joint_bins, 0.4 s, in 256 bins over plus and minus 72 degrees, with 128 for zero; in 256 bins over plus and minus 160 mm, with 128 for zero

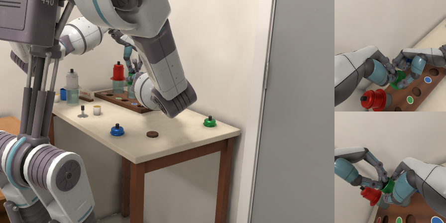R joints 53 -2 -60 60 -37 -19 154, 826 321 114, 33 91 -25, 94 -35 0, 30, tips 22 23 153, 22 90 155, 9 56 79. L joints 51 30 -17 77 51 -75 -25, 824 331 158, -1 2 -100, -84 55 1, 1, tips 23 -47 153, 34 -70 155, 9 -68 154. Torso joints 542. Base. Camera -803 -813 581, 82 48 -30, 51 -86 4

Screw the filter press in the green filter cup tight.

128 128 128 128 128 128 128 32 128 128 128 128 128 128 128 128 128 152 126 110 90 163 105 53 0 128 128 128 128 128 128 128 128 128 128 128 128 128
